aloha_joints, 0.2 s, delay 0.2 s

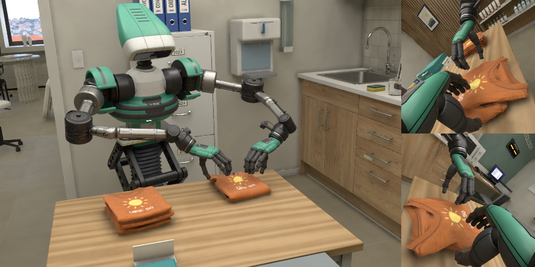R joints 81 36 -91 105 -143 36 -134, 531 53 68, 22 23 -95, 67 67 32, 64, tips 15 8 124, 21 86 125, 4 87 125, -12 87 122, -27 87 109. L joints 82 51 -88 69 142 -62 -86, 564 198 57, 3 -31 -95, -12 94 -31, 64, tips 15 -7 124, 21 -86 125, 4 -86 125, -12 -87 122, -27 -87 109. Torso joints 228. Base. Camera 1730 -707 641, -83 48 -28, 51 86 -4
[1.434, 0.892, -1.535, 1.198, 2.475, -1.088, -1.509, 0.67, 0.015, -0.007, 0.124, 0.021, -0.086, 0.125, 0.004, -0.086, 0.125, -0.012, -0.087, 0.122, -0.027, -0.087, 0.109, 1.410, 0.625, -1.588, 1.836, -2.504, 0.629, -2.336, 0.66, 0.015, 0.008, 0.124, 0.021, 0.086, 0.125, 0.004, 0.087, 0.125, -0.012, 0.087, 0.122, -0.027, 0.087, 0.109, 0.228, 0.000, 0.000, 0.000]

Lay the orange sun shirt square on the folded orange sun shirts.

[1.429, 0.877, -1.548, 1.196, 2.440, -1.067, -1.495, 0.67, 0.015, -0.007, 0.124, 0.021, -0.086, 0.125, 0.004, -0.086, 0.125, -0.012, -0.087, 0.122, -0.027, -0.088, 0.109, 1.398, 0.588, -1.604, 1.789, -2.495, 0.635, -2.342, 0.67, 0.015, 0.007, 0.124, 0.021, 0.086, 0.125, 0.004, 0.087, 0.125, -0.012, 0.087, 0.122, -0.027, 0.089, 0.110, 0.228, 0.000, 0.000, 0.000]
